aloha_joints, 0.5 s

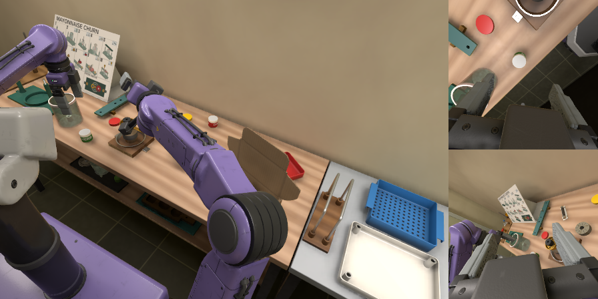R joints 155 8 61 95 77 13 -65, 500 185 315, 61 76 -21, 48 -58 -66, 94. L joints 159 59 37 77 -11 -138 -2, 465 478 182, 0 0 -100, -87 -49 0, 94. Torso joints 574. Base. Camera 3 -306 721, 67 29 -69, 46 -89 6
[2.778, 1.032, 0.652, 1.336, -0.190, -2.416, -0.027, 1.00, 2.714, 0.146, 1.059, 1.653, 1.352, 0.225, -1.135, 1.00, 0.574, 0.000, 0.000, 0.000]

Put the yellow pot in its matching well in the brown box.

[2.778, 1.034, 0.652, 1.337, -0.191, -2.416, -0.028, 1.00, 2.701, 0.255, 0.834, 1.552, 1.095, -0.605, -0.874, 1.00, 0.574, 0.000, 0.000, 0.000]
